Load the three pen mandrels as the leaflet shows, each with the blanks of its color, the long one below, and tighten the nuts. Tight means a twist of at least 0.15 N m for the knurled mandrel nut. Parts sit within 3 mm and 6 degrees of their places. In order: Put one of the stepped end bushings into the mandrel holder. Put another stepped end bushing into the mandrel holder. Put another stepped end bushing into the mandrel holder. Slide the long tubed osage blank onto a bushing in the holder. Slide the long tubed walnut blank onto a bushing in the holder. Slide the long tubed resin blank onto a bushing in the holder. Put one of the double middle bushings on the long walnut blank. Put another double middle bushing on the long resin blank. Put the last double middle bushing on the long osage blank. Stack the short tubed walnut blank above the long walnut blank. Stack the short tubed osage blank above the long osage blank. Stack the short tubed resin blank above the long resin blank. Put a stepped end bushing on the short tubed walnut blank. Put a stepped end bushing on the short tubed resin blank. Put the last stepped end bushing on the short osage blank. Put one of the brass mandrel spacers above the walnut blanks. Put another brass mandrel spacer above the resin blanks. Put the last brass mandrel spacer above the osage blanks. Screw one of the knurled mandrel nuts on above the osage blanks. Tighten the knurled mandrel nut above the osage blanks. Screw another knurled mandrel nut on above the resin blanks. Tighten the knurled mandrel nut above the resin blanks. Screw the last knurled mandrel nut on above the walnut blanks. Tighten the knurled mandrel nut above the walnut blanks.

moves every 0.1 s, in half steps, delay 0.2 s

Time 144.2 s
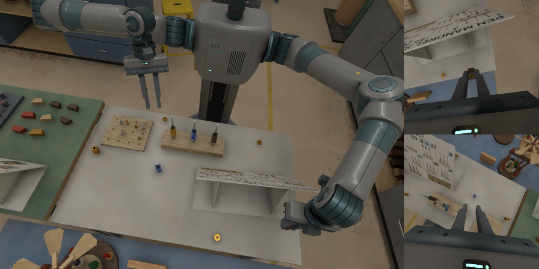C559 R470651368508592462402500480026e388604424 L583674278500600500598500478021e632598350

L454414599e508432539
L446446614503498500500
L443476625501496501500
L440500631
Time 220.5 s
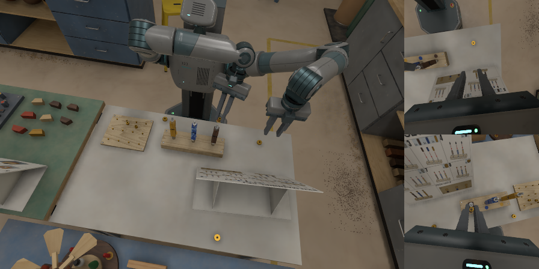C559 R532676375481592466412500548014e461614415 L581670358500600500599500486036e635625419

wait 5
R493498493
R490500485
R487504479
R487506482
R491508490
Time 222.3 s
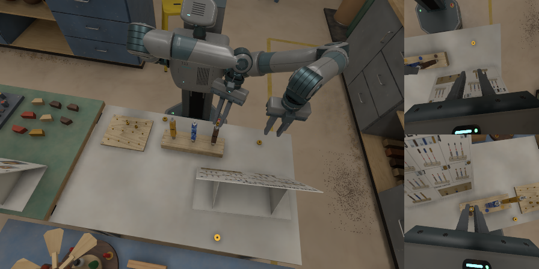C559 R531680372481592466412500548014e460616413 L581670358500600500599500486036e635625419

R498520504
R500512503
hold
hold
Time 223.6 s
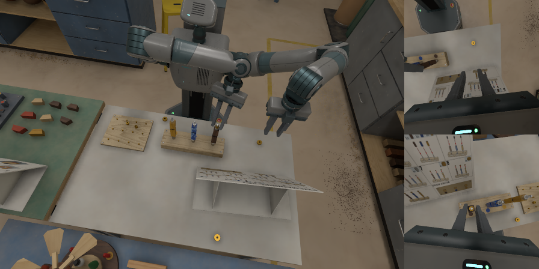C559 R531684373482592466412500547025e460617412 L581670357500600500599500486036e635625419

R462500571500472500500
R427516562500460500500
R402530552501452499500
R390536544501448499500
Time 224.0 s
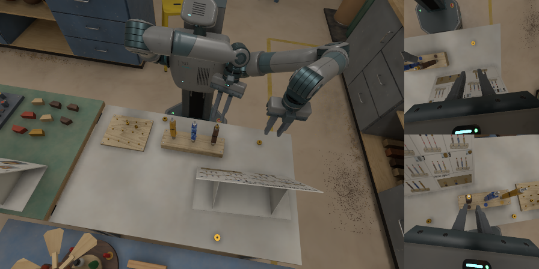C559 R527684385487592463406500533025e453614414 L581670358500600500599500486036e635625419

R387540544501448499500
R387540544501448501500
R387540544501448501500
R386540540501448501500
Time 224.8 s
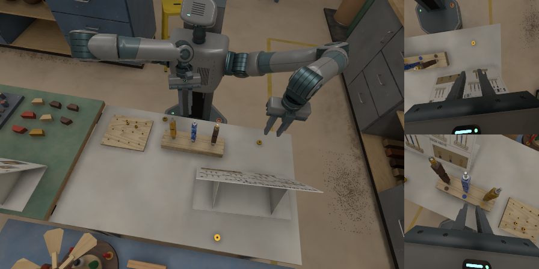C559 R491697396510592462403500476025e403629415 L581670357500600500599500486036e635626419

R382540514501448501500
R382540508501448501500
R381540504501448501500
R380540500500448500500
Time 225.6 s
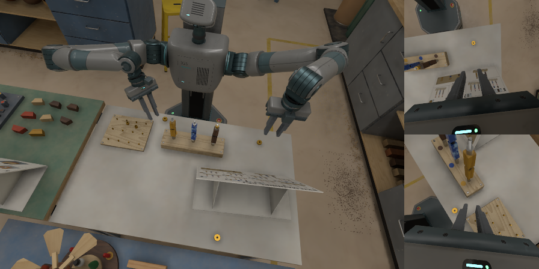C559 R453709397529592474432501427025e358664442 L581670358500600500599500486036e635626419

R400542498499458501500
R426540498500468500500
R457532500501480501500
hold
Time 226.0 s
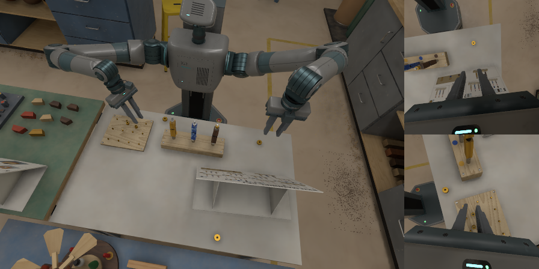C559 R438716396535592481450501413025e349676457 L581670358500600500599500486036e635626419

R493508501500496503500
hold
hold
hold
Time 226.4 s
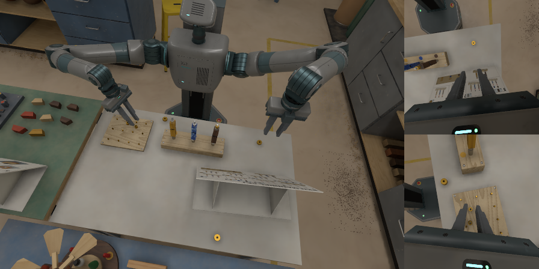C559 R436718396534592482453501412025e348677459 L581670358500600500599500486036e635626419

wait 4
R503498503
hold
hold
R501498501
hold
hold
R501512501499508499500
R503528503499514499500
R501544504500516500500
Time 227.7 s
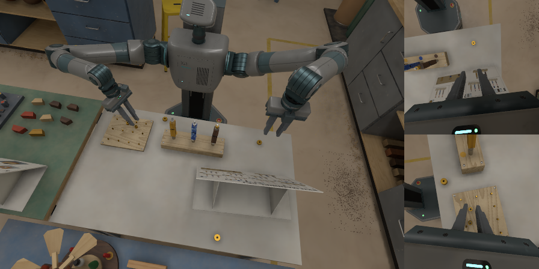C559 R436718396534592482452500412025e348677459 L581670358500600500599500486036e635626419

R500550503500512500500
R500546503
R501536501
R501522501
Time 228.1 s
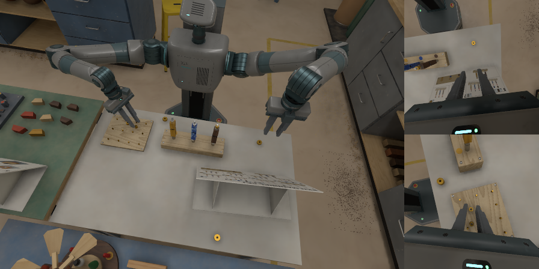C559 R436725397533592479446500416025e347680460 L581670358500600500599500486036e635626419

hold
hold
hold
hold
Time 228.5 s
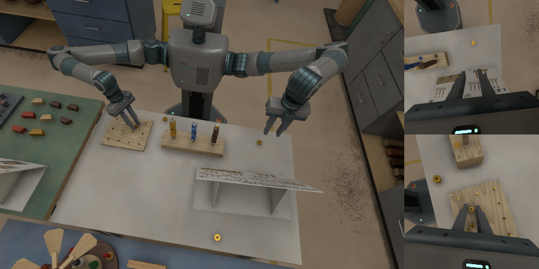C559 R436728397533592479446500416025e347682460 L581670358500600500599500486036e635626419

R500498503500500500475
hold
hold
hold
R501488501500502500500
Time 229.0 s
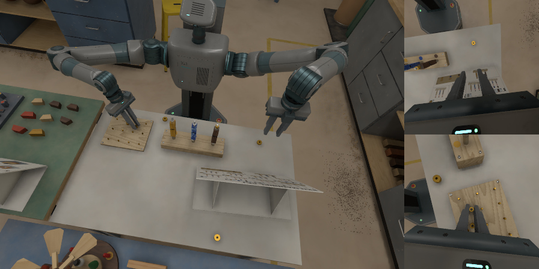C559 R436729397533592479446501416014e347682461 L581670358500600500599500486036e635626419

R501470501e503484495
R507442502500508500500e506468489
R517412501499518501500
R541396504500528500500
R570396507500534500500
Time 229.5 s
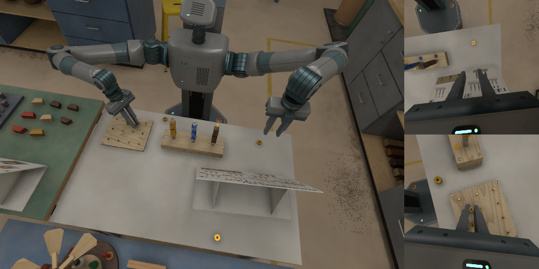C559 R437724397533592478444501417014e348678460 L581670358500600500599500486036e635626419

R597408510500534500500
R615420513500534500500e570402392
R624428510500534500500e588392388
R626430506500534500500e601386391
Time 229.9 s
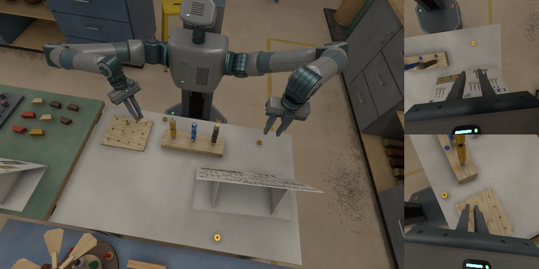C559 R447708397528592473430500429014e355665446 L581670358500600500599500486036e635626419

R626432498500534500500e615384398
R625432488499536499500
R625432478499536499500
R624432468499536499500
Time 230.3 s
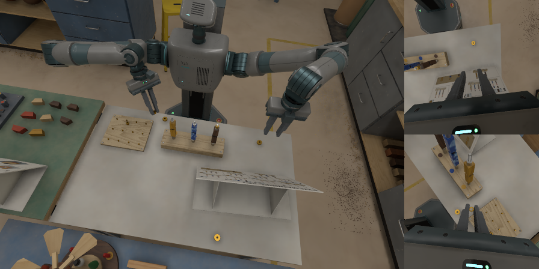C559 R467697398522592468418500443014e373646430 L581670358500600500599500486036e635626419

R620434458499534499500
R618434449499534499500
R611436444499534499500e637428461
R607438443499532499500e634434470
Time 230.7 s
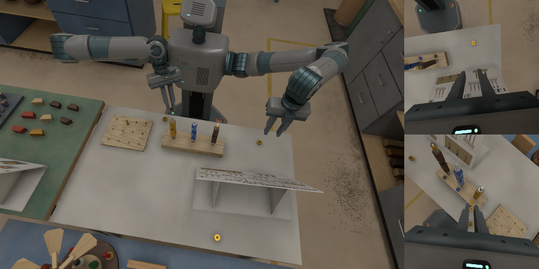C559 R489685391514592465407500463014e395631419 L581670358500600500599500486036e635626419

R591448446497526500500
R565466450497518500500
R538484458
hold
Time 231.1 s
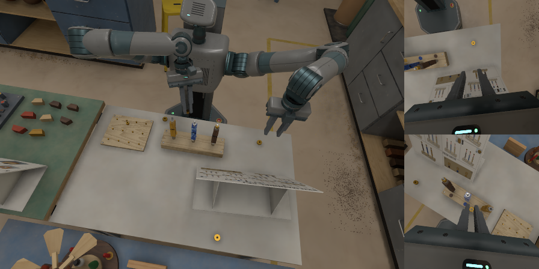C559 R505677382508593463403500477014e415622415 L582670358500600500599500486036e635625419

R504498489499502499500
hold
hold
hold
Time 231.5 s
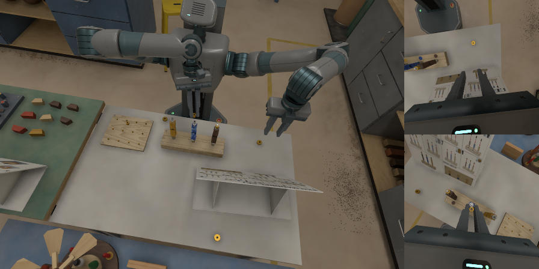C559 R507676379508592462402500479014e418622414 L581670357500600500599500486036e635625419

hold
hold
hold
hold
R497498503
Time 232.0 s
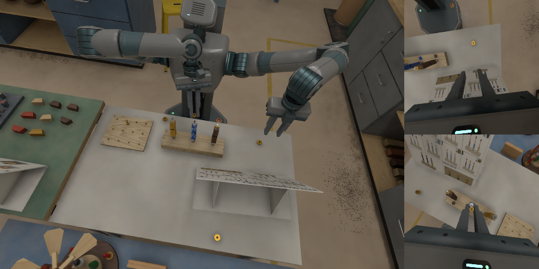C559 R507676379508592462402500480014e418622414 L581670358500600500599500486036e635625419

hold
hold
R497498503
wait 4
R499500493
R501500486
R503504479
R504506480
R502508487
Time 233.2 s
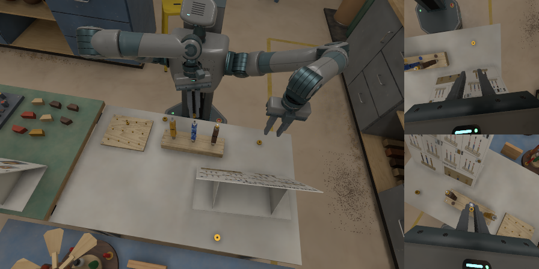C559 R507676378508592462402500480014e418622413 L581670358500600500599500486036e635625419

R500508494
R499508499
R499508501
R497510503
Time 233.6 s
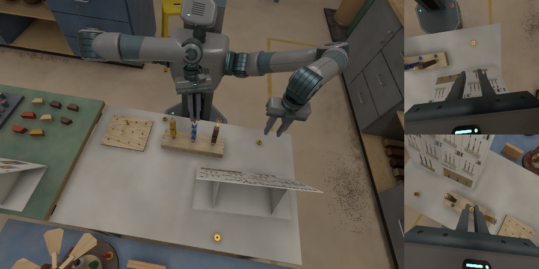C559 R508678375508592462402500480014e419624412 L581670358500600500599500486036e635625419

R498514504
R498518504
R498524504
R497524503
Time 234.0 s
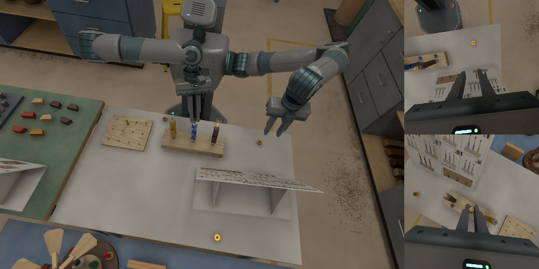C559 R508680375508592462402500479014e418624411 L581670358500600500599500486036e635625419

R497520503
R497512503
hold
hold
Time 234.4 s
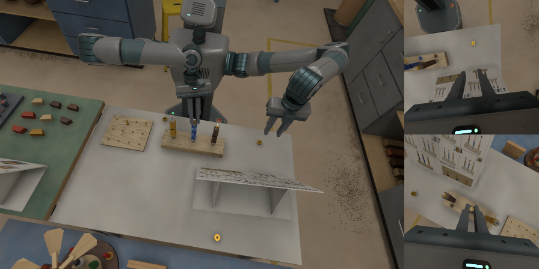C559 R508684375508592462402500480014e418626410 L581670358500600500599500486036e635625419

hold
R498500504500500500514
R498500504500500500511
hold
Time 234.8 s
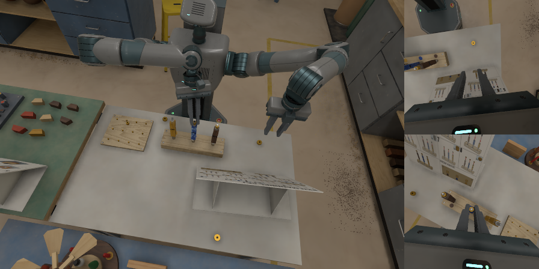C559 R508684375508592462402500480028e418626410 L581670358500600500599500486036e635625419

hold
R497496505
R493488525
R484482549
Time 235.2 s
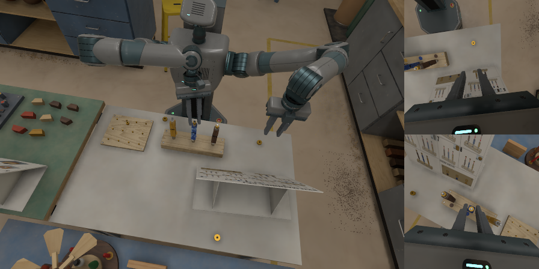C559 R508684375508592462402500480025e418626410 L581670358500600500599500486036e635625419

R460482570500494500500
R432490577500486500500
R398504566500478500500
R377518548500472500500e358552548
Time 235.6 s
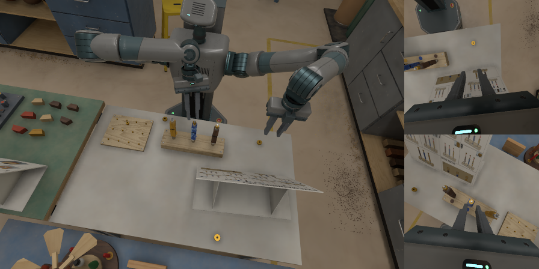C559 R503682384509592462403500477025e412624414 L582670358500600500599500486036e635625419

R363530536500470500500
R361536530503468500500
R362542529501468501500
R364546527501466501500
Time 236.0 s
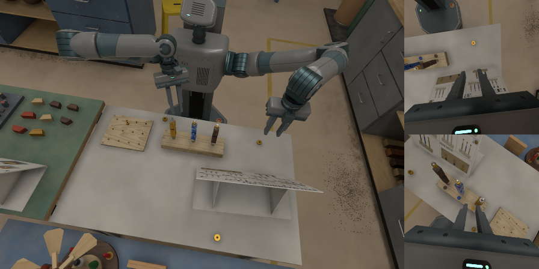C559 R480687391516592464408500460025e389634422 L581670357500600500599500486036e635626419

R365552529501468501500e366604590
R367556527501468501500e375606600
R369562528500468500500e387606611
R372566528500468500500
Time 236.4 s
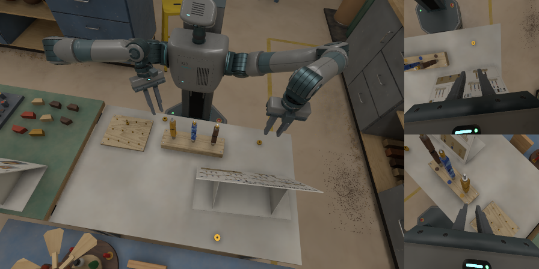C559 R462694394521592467416500446025e367650435 L581670358500600500599500486036e635626419

R375570528500468500500
R378572528501468501500
R382574527501470501500
R391572525500472503500
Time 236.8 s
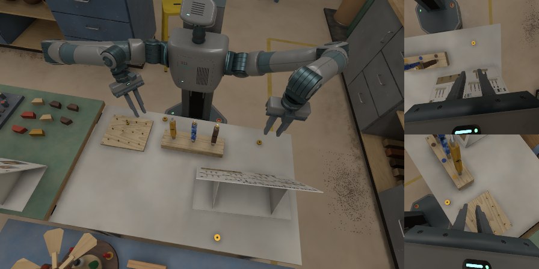C559 R441705398528592471427501432025e351667455 L581670358500600500599500486036e636626419

R415564519499478501500
R443554514499484501500
R470536508
R487518503501496501500
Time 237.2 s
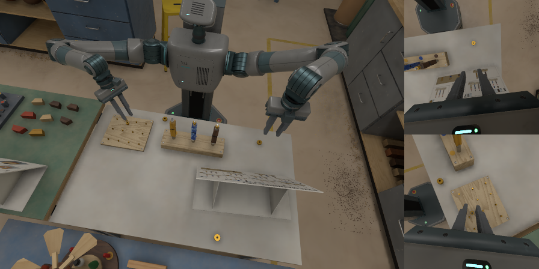C559 R426716401531592475438500422025e345678471 L581670358500600500599500486036e635626419

hold
hold
hold
hold
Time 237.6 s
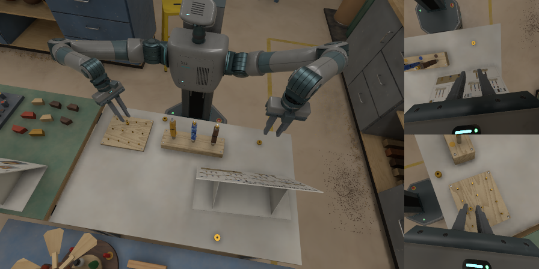C559 R425718401531592476438501421025e344680473 L581670358500600500599500486036e635626419

hold
hold
hold
R503498500
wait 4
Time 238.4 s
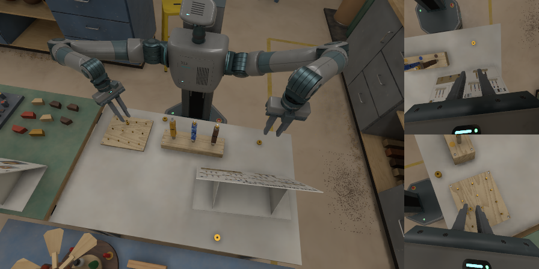C559 R425718401531592476438501421025e345679472 L581670358500600500599500486036e635625419

R503516500
R504534502
R504548502
R501550501
R501542501
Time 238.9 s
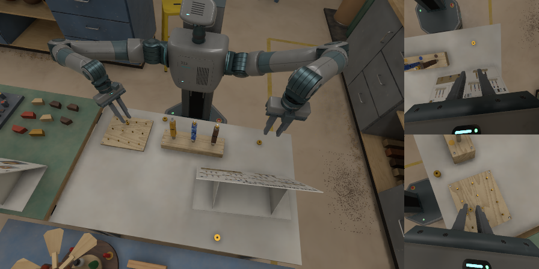C559 R425723401531592476438501421025e344681473 L581670358500600500599500486036e635625419

R501532501
hold
hold
hold
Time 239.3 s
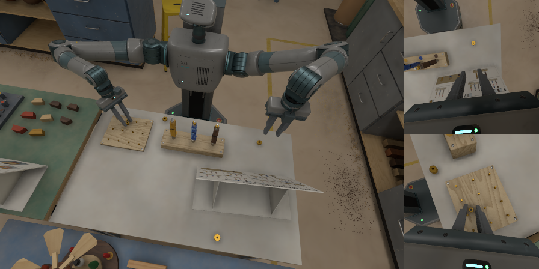C559 R425728401531592476438501421025e344683474 L581670358500600500599500486036e635625419

hold
R500500503500500500475
hold
hold
hold
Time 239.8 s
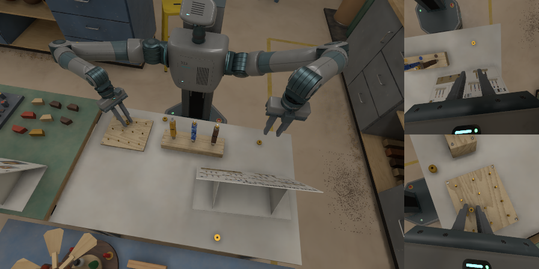C559 R425728401531592476438501421014e344683474 L581670358500600500599500486036e635625419

R501496501
R500480500
R503458500499504501500e502478493
R510426496499514501500
R524400494500524500500
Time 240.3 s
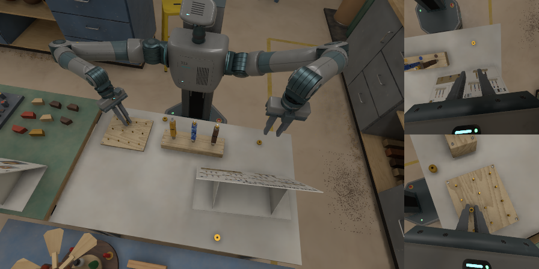C559 R425727401531592476438501421014e344682474 L581670358500600500599500486036e635626419

R549390486500530500500
R575394482500534500500
R596406476500534500500
R609414473500536500500
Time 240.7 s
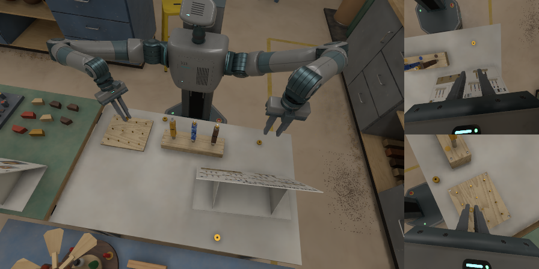C559 R431711399527592472427500431014e347674464 L581670358500600500599500486036e635626419

R616418472500536500500e579396372
R618420470500536500500
R619422472499534499500
R618424473499534499500
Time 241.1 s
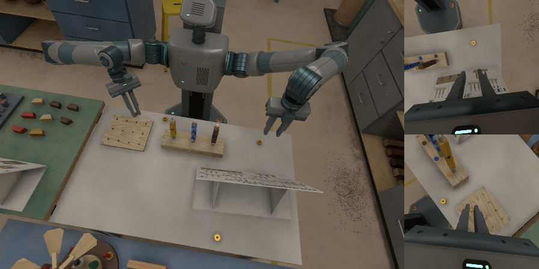C559 R446699395521592468417500445014e358658444 L581670357500600500599500486036e635626419

R618422473499534499500
R616422472499534499500e625394424
R614424471500534500500e627398438
R605432471497532500500
